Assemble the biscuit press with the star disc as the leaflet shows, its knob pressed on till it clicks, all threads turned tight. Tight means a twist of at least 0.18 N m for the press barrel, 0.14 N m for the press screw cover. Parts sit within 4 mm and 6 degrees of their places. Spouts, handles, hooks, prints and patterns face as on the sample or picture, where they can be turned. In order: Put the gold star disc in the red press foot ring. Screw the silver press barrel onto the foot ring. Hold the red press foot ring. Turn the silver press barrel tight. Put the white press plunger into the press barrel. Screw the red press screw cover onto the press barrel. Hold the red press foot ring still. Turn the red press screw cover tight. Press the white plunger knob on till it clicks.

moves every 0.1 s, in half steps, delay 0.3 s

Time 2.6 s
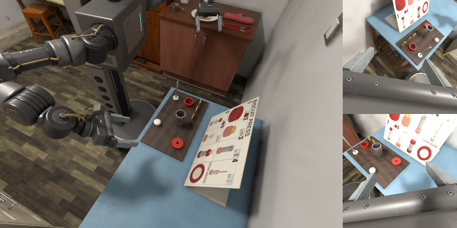C554 R472632321579557523539482410110e360586336 L556614467513567426402499482110e543592574

hold
B501500496
B503500484
B506500467
R499500498 L501500496 B509500451
R497502497 B512499439
L499500496 B514499430
B515499426
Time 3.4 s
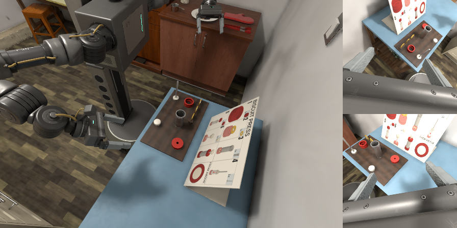C554 R465631319580557518534482408110e355586339 L558614459508566426401499488110e548592568

B514499426
R498498500 L500500500 B513499431
B512499438
B510499451
R504500501 B507500465
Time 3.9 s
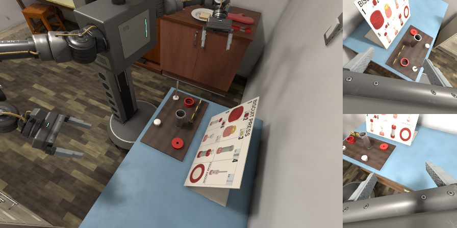C554 R432632311582557498510482402110e332586358 L557614423489567426401499513110e575592533

B504500482
L501498504
R501498502
L501500504
R502500500
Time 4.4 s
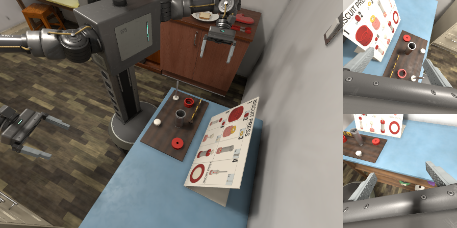C554 R414632310581557487496482402110e320586373 L553614404480567428404499526110e587592507

hold
hold
hold
L500516500
L498536500500502500500
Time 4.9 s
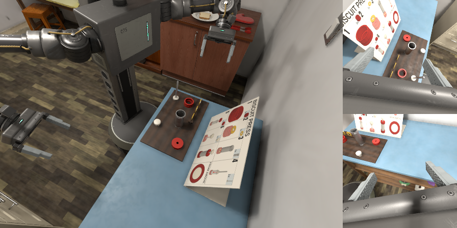C554 R415632310581557487497482402110e320586372 L554614405480567428403499526110e587592507

L496566499500506500500
L496586499498508500460
L496602499498508500460
L496606499498508500460
L495606497498508501460
L495606497498508501460
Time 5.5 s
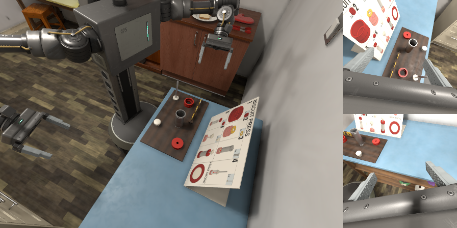C554 R415632310581557487497482402110e320586372 L553625405478566429404499529110e588600508

L497608497498508500463
L496608499498508500500e489558510
L496606499498508500500e488558514
L496604499498506500500
L494604499498506500500
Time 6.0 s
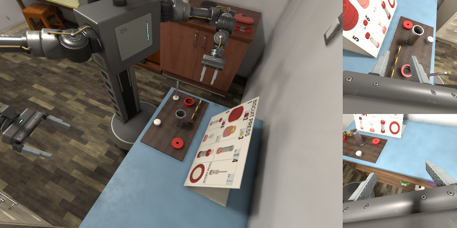C554 R415632310581557487497482402110e320586372 L552651404473565429407499536039e587618511

L494598499500508500500
L496580499500506500500
L499552498
L498528500500502500500
hold
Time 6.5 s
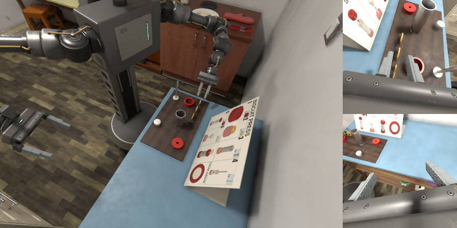C554 R415632310581557487497482402110e320586372 L551677404468565431409500542030e583632513

hold
hold
L495510488500500500486
L489522477
L485530469
L487526470
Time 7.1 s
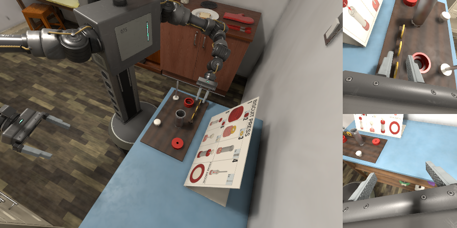C554 R415632310581557487497482402110e320586372 L550684403467564431410500544030e582636513

L490516481
L498506493500498500484
hold
L500500502
hold
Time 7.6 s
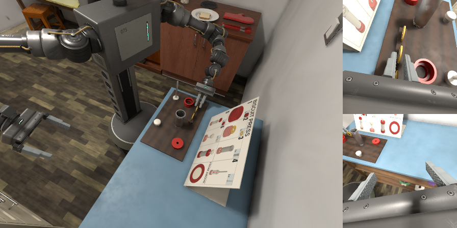C554 R415632310581557487497482402110e320586372 L548690397466564431410500544016e581640506

hold
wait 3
L500498500
L500482500
L500466500500500502500
L498462501500494506500
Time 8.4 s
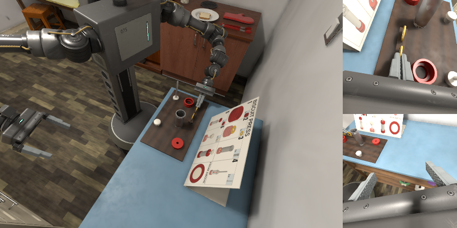C554 R415632310581557487497482402110e320586372 L548690397467564431410500543002e581641506

L497468503503488513500
L494474507509478523500
L493476511512470532500
L490476514514460541500
L488474515515456545500
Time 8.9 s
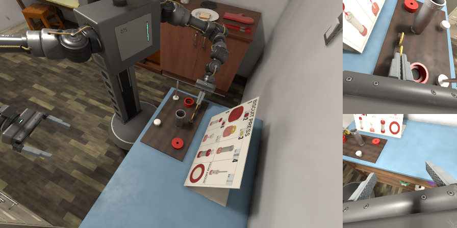C554 R415632310581557487497482402110e320586372 L547683398467563430408494538002e582638507

L485474517517452548500
L485478519518452550500
L484488521518452550500e498496522
L481494524518452550500
L481500526518452550500
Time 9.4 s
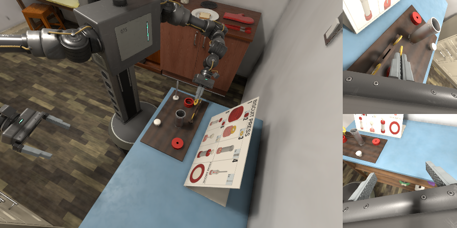C554 R415632310581557487497482402110e320586372 L544677401470561427409458502002e581638511

L481504526518452550500
L481510524517452548500
L484514523517452548500
L485518519516458541500
L490516516514466535500
